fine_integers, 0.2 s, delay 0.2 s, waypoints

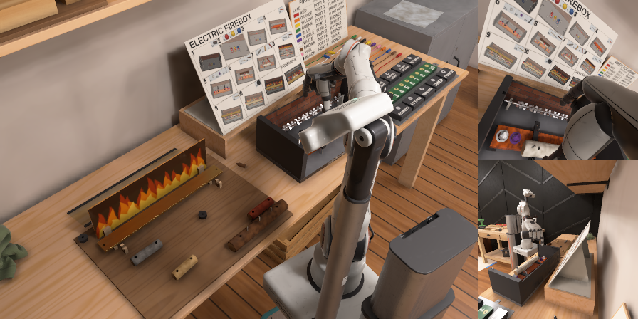R 524 -276 239, 1 1 -100, 98 -19 1, 86, tips 21 -7 176, 21 139 178, 8 62 105, -14 57 93, -31 55 84. Base. Camera -438 666 1199, 61 -40 -68, -54 -84 0
52365,-27574,23902,24228,19985,157,8612,2133,-671,17615,2145,13947,17832,839,6196,10543,-1424,5703,9343,-3057,5535,8414,0,0,0

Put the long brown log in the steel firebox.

50864,-18487,22940,26691,16722,13,8625,2127,-659,17618,2142,13952,17829,838,6194,10532,-1430,5695,9345,-2993,5550,8397,1,-9,-2
